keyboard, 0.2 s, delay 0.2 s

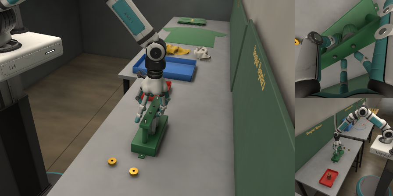R 40 535 835, 0 100 -1, 96 0 -29, 54, tips 0 -35 146, 105 -34 136, 20 28 146, -20 28 146, -101 -33 139. Base. Camera 676, 2 50 87, 100 -3 0

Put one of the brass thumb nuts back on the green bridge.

> a2 r20 s2 q2 x8 index 1 0 0
